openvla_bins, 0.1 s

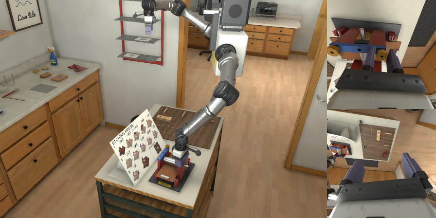R -100 -547 1921, -1 86 50, 5 -50 86, 94. L 93 298 1552, -1 86 50, -52 43 -74, 31. Base. Camera 1195, 1 -86 -50

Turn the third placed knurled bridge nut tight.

128 128 128 128 128 128 255 128 128 128 128 128 128 0 128 128 128
